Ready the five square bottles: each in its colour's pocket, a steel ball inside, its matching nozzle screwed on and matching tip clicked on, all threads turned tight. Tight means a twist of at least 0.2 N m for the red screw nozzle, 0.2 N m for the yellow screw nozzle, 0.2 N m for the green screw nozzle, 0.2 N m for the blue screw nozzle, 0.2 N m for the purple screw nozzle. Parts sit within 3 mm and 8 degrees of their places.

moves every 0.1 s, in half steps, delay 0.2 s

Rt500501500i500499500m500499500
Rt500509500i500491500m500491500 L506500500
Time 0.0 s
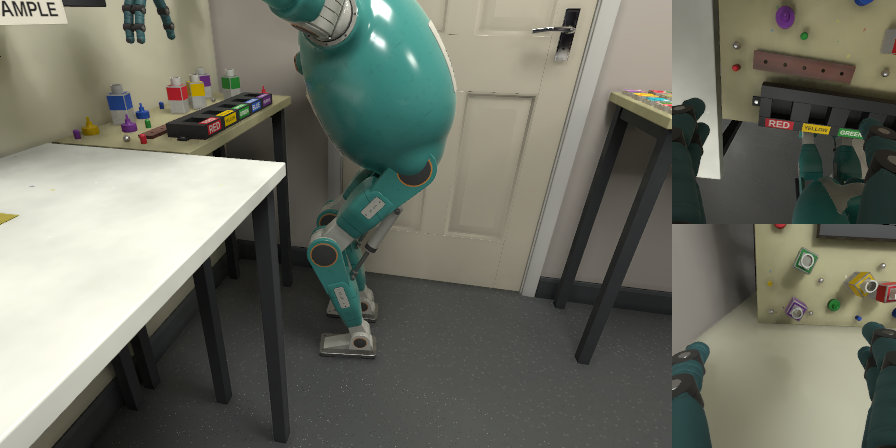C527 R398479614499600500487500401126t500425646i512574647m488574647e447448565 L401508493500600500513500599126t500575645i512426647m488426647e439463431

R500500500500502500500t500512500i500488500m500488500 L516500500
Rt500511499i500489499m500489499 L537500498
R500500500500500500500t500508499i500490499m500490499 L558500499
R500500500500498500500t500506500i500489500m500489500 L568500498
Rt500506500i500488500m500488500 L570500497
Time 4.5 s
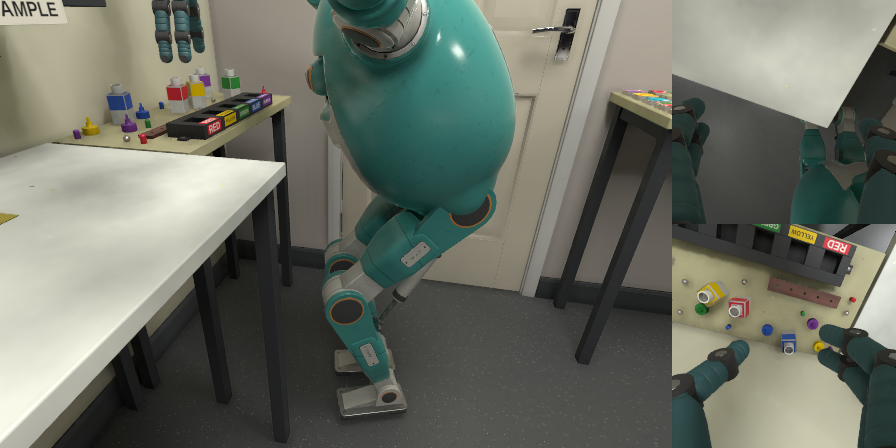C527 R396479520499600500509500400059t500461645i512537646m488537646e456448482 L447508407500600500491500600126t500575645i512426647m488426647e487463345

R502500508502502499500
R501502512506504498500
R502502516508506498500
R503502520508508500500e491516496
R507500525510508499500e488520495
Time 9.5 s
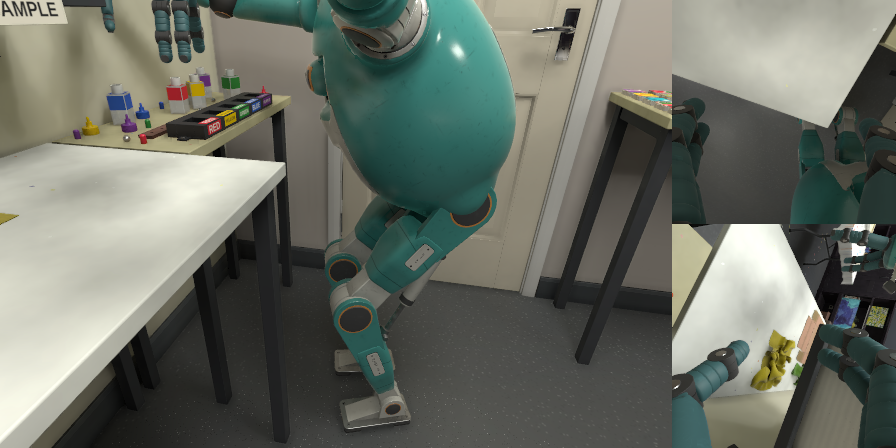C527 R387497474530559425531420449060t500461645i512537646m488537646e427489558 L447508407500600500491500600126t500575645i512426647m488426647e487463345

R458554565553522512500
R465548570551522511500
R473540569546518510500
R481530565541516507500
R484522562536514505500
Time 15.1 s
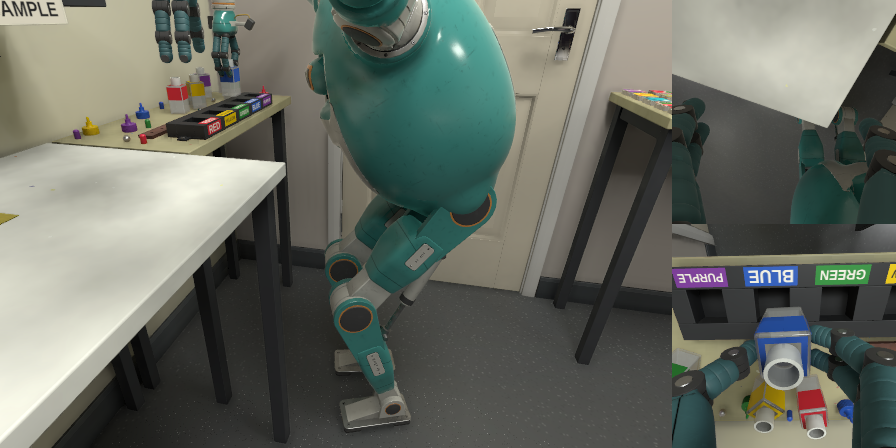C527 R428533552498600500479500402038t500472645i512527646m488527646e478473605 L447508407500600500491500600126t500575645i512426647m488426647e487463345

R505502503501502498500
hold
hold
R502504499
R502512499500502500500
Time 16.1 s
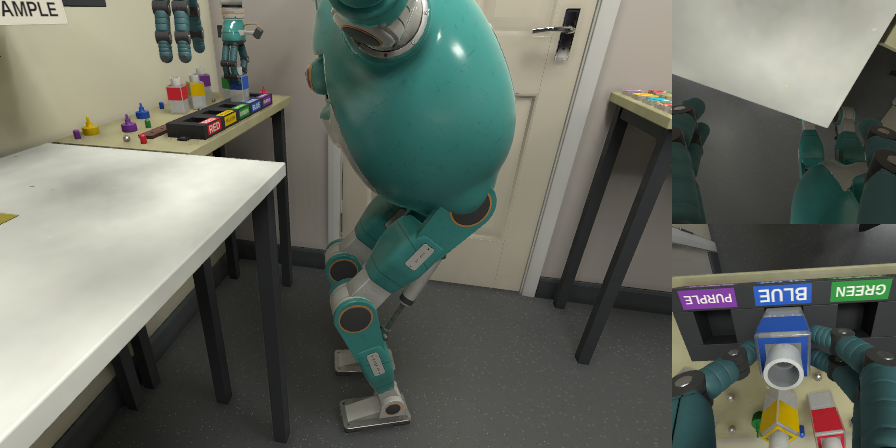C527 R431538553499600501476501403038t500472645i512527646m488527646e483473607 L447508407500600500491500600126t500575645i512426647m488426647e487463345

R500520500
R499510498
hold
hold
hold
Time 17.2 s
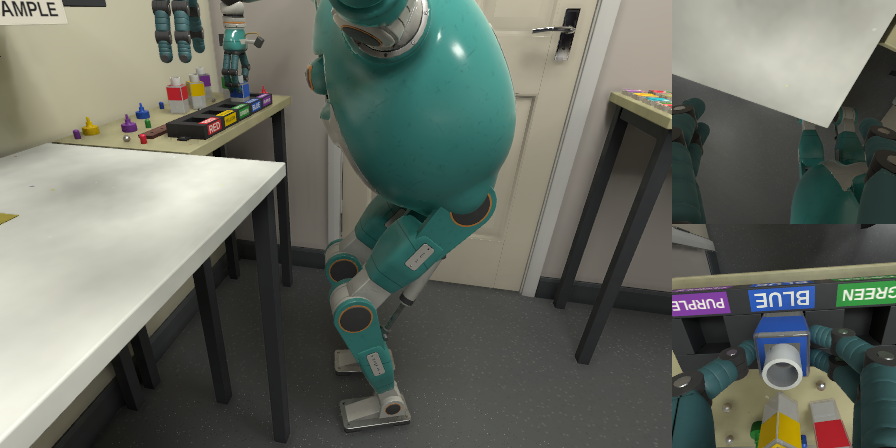C527 R431543553498600501476501403041t500470646i512528646m488528646e483474607 L447508407500600500491500600126t500575645i512426647m488426647e487463345

R500486500t500492500
R500472500i500506500m500506500
R498452501m500503500
R498440501
R497448503
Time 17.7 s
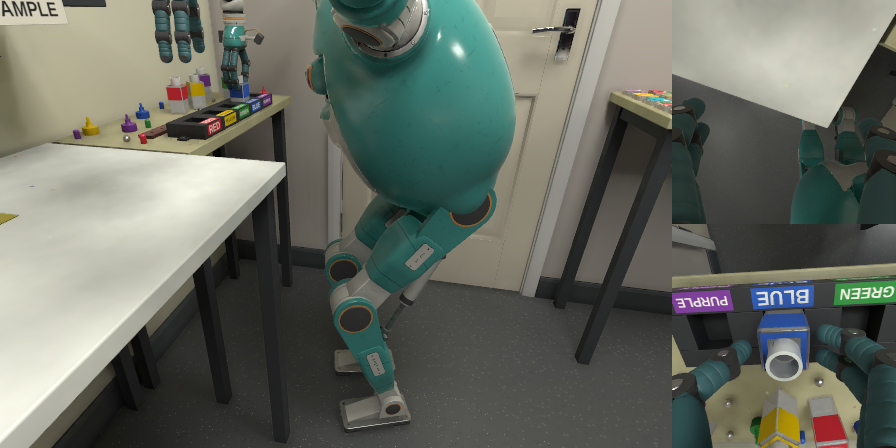C527 R431540553498600501476501403057t500462645i512536646m488536646e483473607 L447508407500600500491500600126t500575645i512426647m488426647e487463345

R492466510499502498500
R477486529499508498500
R459500548500514500500
R446506567500516500500
R438506577500518500500
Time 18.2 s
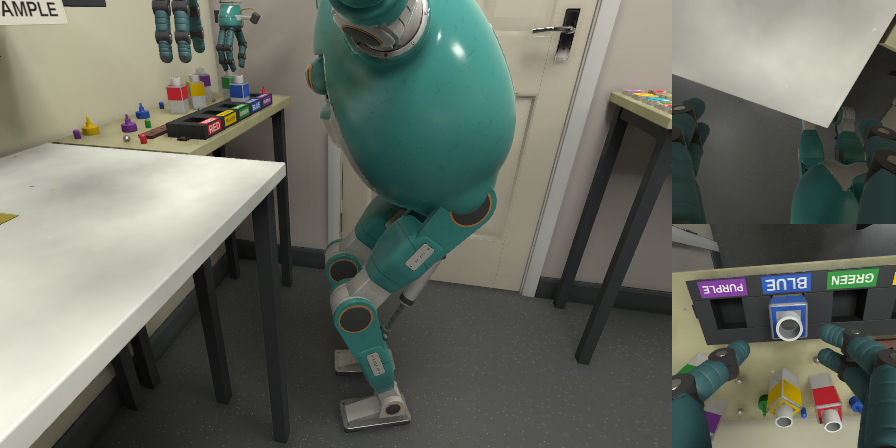C527 R429529556498600501474500403059t500462645i512538646m488537646e484472607 L447508406500600500491500600126t500575645i512426647m488426647e487463345

R435506580500520500500
R433508581500522500500
R433506581500520500500
R435506580500520500500
R435506580502520499500
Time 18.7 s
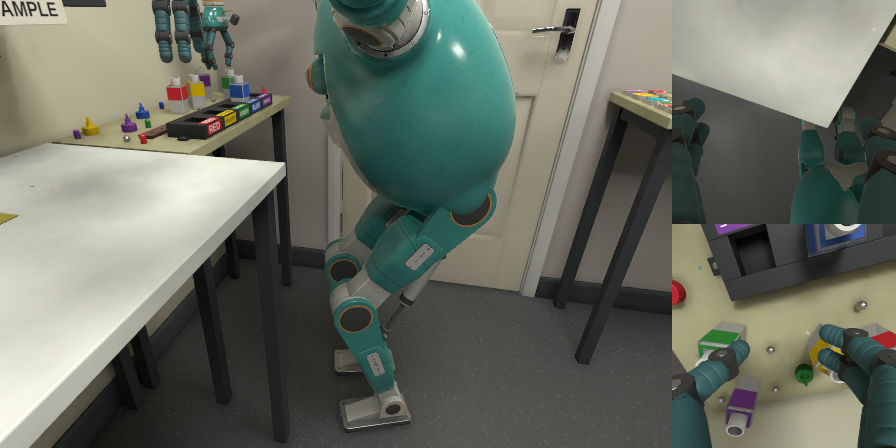C527 R412530577499600500457500410059t500462645i512538646m488537646e481473606 L447508407500600500491500600126t500575645i512426647m488426647e487463345

R433506581502520499500e454508482
R436504576501520502500e451504478
R442500568501518502500
R458502551502512501500
R472502533502508501500
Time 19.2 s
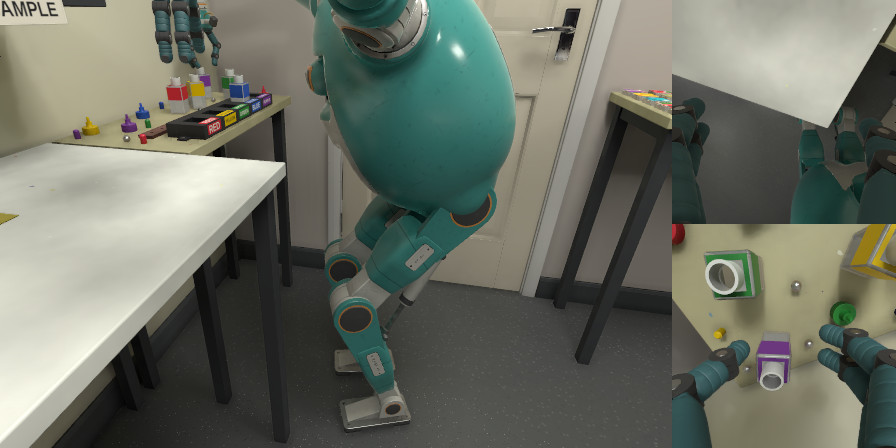C527 R394532600500600499440500420059t500462645i512538646m488537646e469476602 L447508407500600500491500600126t500575645i512426647m488426647e487464345

R485502514
R497500503
R500500500500500500500
hold
hold
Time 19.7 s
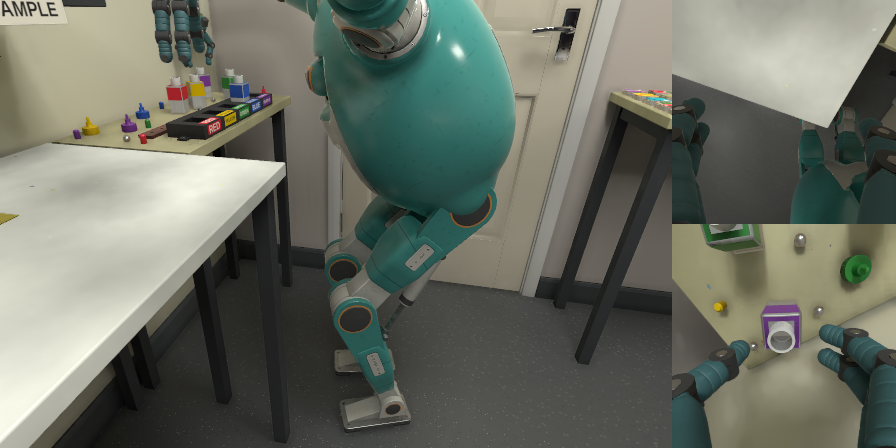C527 R388532608500600500435500424059t500462645i512538646m488537646e462478599 L447508407500600500491500600126t500575645i512426647m488426647e487464345

R502526499500502500500t500504500i500496500m500496500
R502552501t500505500i500495500m500495500
R501556502500502500500t500505500i500495500m500495500
R500546500t500505500i500495500m500495500
R500526500t500505500i500495500m500495500
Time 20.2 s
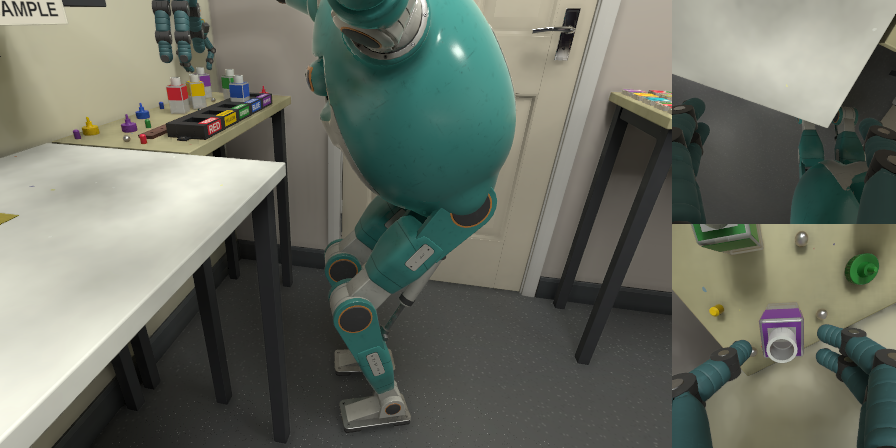C527 R388538608500600500434500425054t500464646i512535646m488535646e462479599 L447508407500600500491500600126t500575645i512426647m488426647e487464345

Rt500505500i500495500m500495500
R500500500t500505500i500495500m500495500
Rt500505500i500495500m500495500
Rt500501500i500499500m500499500
Rt500505498i500497499m500497499
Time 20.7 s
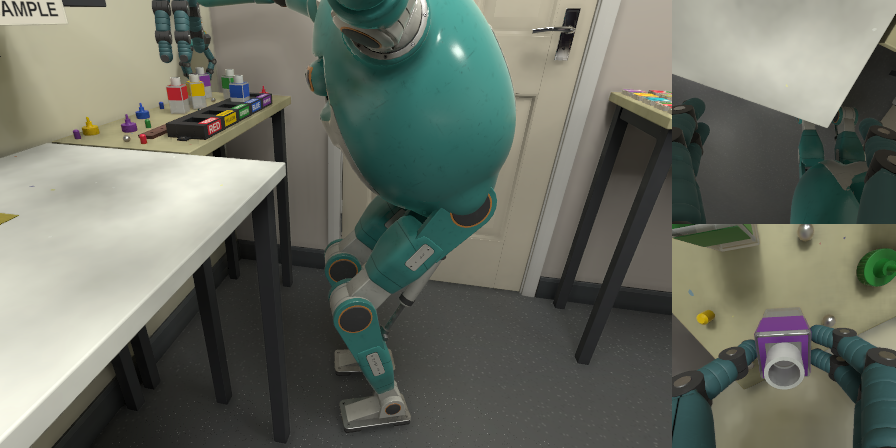C527 R388544608500600500434500425041t500471646i512529646m488529647e462481600 L447508407500600500491500600126t500575645i512426647m488426647e487464345

R500494500t500510497i500494498m500494498
R500488500t500512497i500492498m500492498
R500480500m500492498
R504472499500496500500t500511497i500492498m500491498
R514454492500484500500
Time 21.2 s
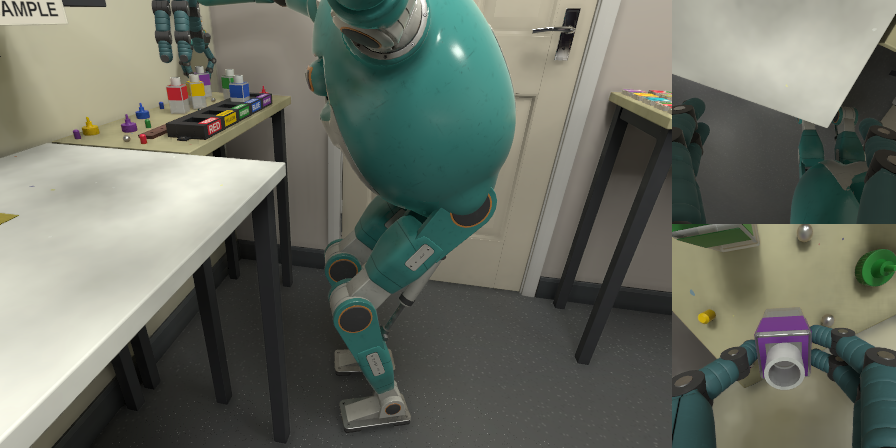C527 R388543608500600500434500425038t500472645i512527646m488527646e462480600 L447508407500600500491500600126t500575645i512426647m488426647e487464345

R524434483500468500500
R542422470500448500500
R557420459500430500500
R565426455500422500500
R565436455499420498500
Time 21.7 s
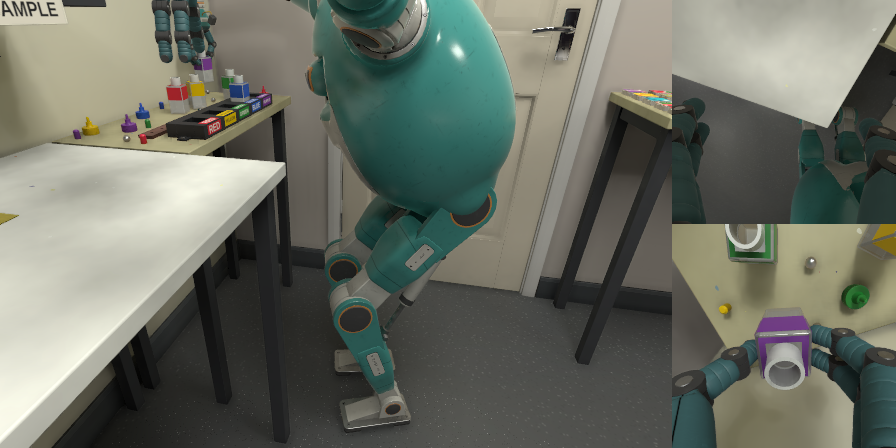C527 R392531605500600500448500414038t500473645i512527646m488527646e468476602 L447508407500600500491500600126t500575645i512426647m488426647e487464345

R565456455499418498500
R566476453499418498500
R566502453499418498500
R566524453499418498500
R566546455497418497500e553506512
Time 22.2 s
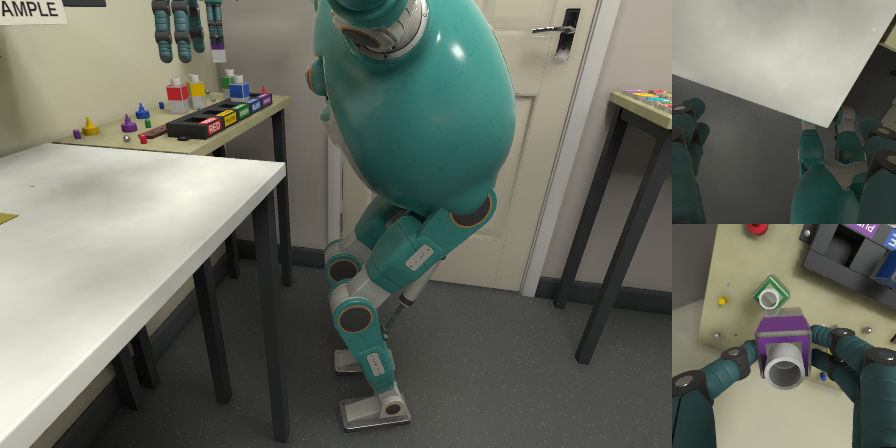C527 R411514591499600501528501404038t500473645i512527646m488527646e483473606 L447508407500600500491500600126t500575645i512426647m488426647e487464345

R565560455497420497500
R561564456498422499500
R557562459499430498500
R542546470500448500500
R524528483498466501500
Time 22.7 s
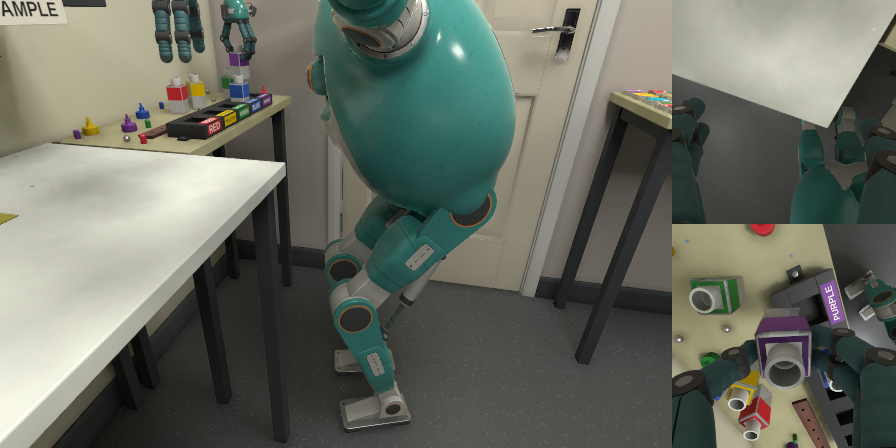C527 R429527579500600500587500451038t500473645i512527646m488527646e497474609 L447508407500600500491500600126t500575645i512426647m488426647e487463345

R512514492498484499500
R503504497
R500500500500500500500
hold
hold
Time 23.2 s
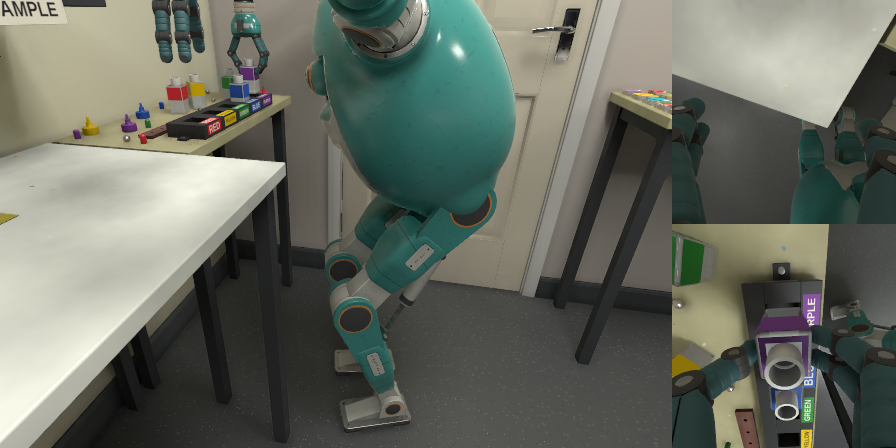C527 R436534574500600500598500478038t500473645i512527646m488527646e501474609 L447508407500600500491500600126t500575645i512426647m488426647e487463345

R498504501
R499512502500502500500
R501518502
R501520502
R500524500
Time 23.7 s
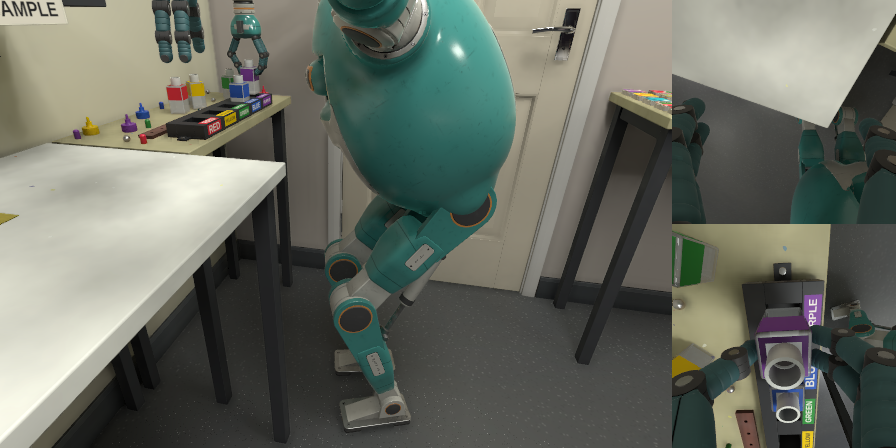C527 R436535574500600500597500477038t500473645i512527646m488527646e501474609 L447508407500600500491500600126t500575645i512426647m488426647e487463345

R500526500
R500524500
R500520500
hold
hold
